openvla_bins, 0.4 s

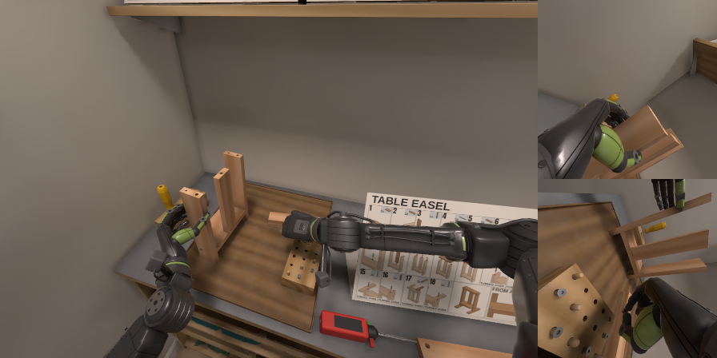R 85 170 658, 16 34 93, -94 -24 25, 0, tips 18 37 106, 19 55 107, 7 44 68, -10 42 60, -21 41 54. L -190 84 553, 42 -56 72, 91 26 -33, 53, tips 15 -12 124, 21 -80 125, 4 -81 125, -12 -81 122, -27 -76 109. Base. Head -13 38. Camera 631, 0 -79 -61

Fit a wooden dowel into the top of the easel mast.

106 107 116 108 126 180 0 128 128 128 128 128 128 128 128 128 128 128 128 128 128 128 128 128 128 128 128 128 103 128 128 128 128 128 128 128 128 128 128 128 128 128 128 128 128 128 128 128 128
